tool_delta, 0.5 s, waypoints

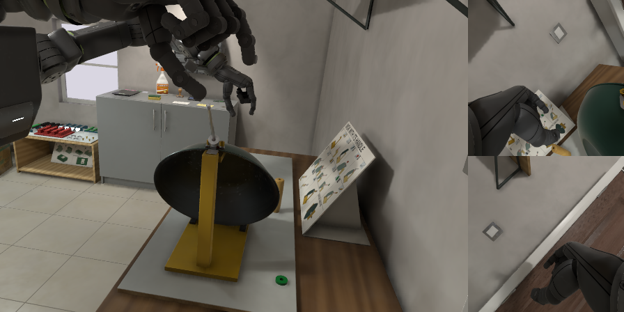R -8 29 300, 62 78 -9, 77 -63 -11, 25, tips 13 12 104, 13 64 105, 5 36 63, -8 34 55, -18 33 50. L 35 180 850, 22 98 2, -95 21 22, 20, tips 13 -17 105, 13 -62 105, 5 -37 62, -8 -33 55, -18 -33 50. Base. Camera 538, 3 33 94, 100 -8 0

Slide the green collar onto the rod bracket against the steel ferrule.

R500500500500500500500t500501500i500501500m500500500l500500500 L470497518506508501499t500500500i500500500m500500500r500500500l500500500 B500500500
